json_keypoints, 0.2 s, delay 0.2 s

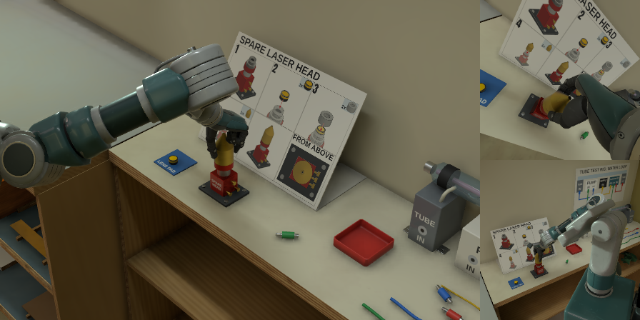R 511 -407 128, 0 1 -100, 83 -56 0, 38, tips 21 20 124, 23 75 126, 5 72 125, -10 42 56, -22 42 51. Base. Camera -965 -791 1222, 78 18 -59, 24 -97 1
{"arm": {"points": [511.3, -407.9, 247.6, 487.2, -390.6, 127.8, 535.4, -423.4, 127.5], "thumb": [20.6, 20.3, 124.4], "index": [22.6, 75.2, 125.7], "middle": [5.1, 72.1, 124.8], "ring": [-10.2, 41.7, 56.4], "little": [-21.9, 41.9, 51.2]}, "base": [0.0, 0.0, 0.000]}

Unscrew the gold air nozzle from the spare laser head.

{"arm": {"points": [512.0, -404.5, 248.0, 490.4, -403.8, 128.0, 533.8, -405.3, 128.1], "thumb": [16.5, 54.7, 112.2], "index": [21.7, 54.0, 120.5], "middle": [5.8, 56.7, 119.0], "ring": [-10.2, 43.5, 55.6], "little": [-21.5, 41.7, 51.4]}, "base": [0.1, -0.1, 0.001]}
